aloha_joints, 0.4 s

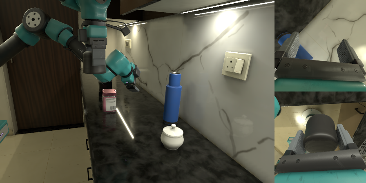R joints -22 24 88 -19 77 -163, 596 -172 333, 0 0 -100, 19 -98 1, 73. L joints -22 51 85 -87 62 44, 806 81 198, 60 54 -59, 21 60 77, 94. Camera 568 -767 409, 27 92 -29, 96 -27 4
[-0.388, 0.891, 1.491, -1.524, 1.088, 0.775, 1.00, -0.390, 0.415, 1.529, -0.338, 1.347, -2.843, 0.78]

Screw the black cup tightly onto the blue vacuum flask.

[-0.339, 0.979, 1.491, -2.055, 1.064, 1.611, 1.00, -0.390, 0.415, 1.528, -0.338, 1.348, -2.840, 0.67]
